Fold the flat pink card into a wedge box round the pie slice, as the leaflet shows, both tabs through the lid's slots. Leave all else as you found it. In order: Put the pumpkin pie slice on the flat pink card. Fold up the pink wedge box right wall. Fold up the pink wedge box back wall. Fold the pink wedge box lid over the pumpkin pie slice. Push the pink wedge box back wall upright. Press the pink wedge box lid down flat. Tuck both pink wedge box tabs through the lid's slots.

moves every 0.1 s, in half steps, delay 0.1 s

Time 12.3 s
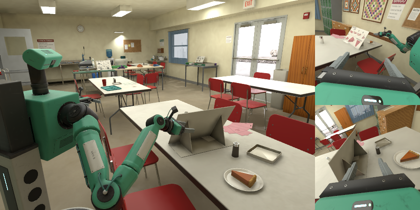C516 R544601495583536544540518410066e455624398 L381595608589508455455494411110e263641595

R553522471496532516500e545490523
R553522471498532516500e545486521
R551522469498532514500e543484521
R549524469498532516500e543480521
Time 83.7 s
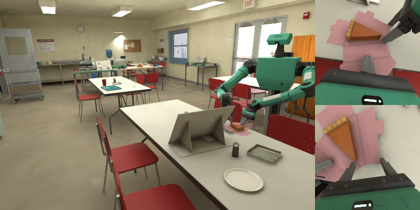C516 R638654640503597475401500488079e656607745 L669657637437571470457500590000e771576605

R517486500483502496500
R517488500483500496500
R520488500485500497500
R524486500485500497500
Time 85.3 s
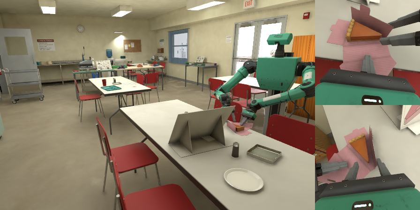C516 R645648639508573432401500489038e660618767 L669657637437571470457500590000e771576605

R475502497494500498475
R486502500
R493502500
hold
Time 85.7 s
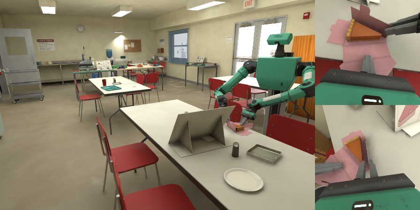C516 R641648639509571430401501489013e660618767 L669657637437571470457500590000e771576605

hold
hold
R502510501
R503522500
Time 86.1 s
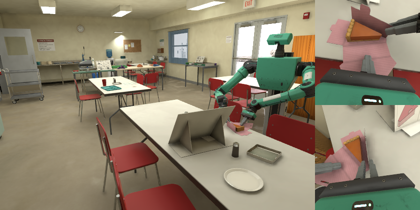C516 R641650639508571430401501489013e660618767 L669657637437571470457500590000e771576605

R503528500502500501500
R503526500
hold
R502504501499500502500
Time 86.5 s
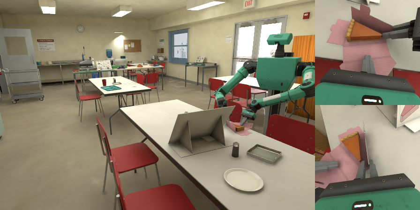C516 R641654639508571430401500489013e662620767 L669657637437571470457500590000e771576605

R500500500
hold
R500500500500500500487
hold
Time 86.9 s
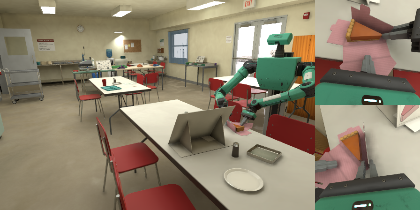C516 R641654639508571430401500489007e662620767 L669657637437571470457500590000e771576605

hold
hold
R503506500
R503508500
R502512501
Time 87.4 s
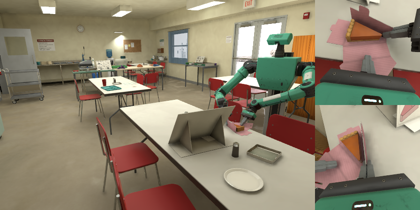C516 R641654639507571430401499489001e662620767 L669657637437571470457500590000e771576605

hold
L500516500
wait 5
L500492500
L503484495502502497500
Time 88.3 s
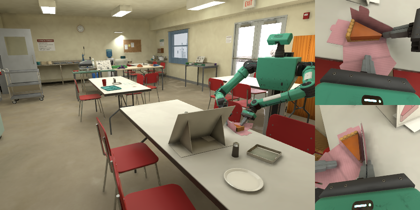C516 R641654639507571430401499489001e662620767 L669657637437571470457500590000e771576605

L513476472506502485500
L524476449513502472500
R502510501 L527476438514502466500e510428480
L527480438516502464500e505430486
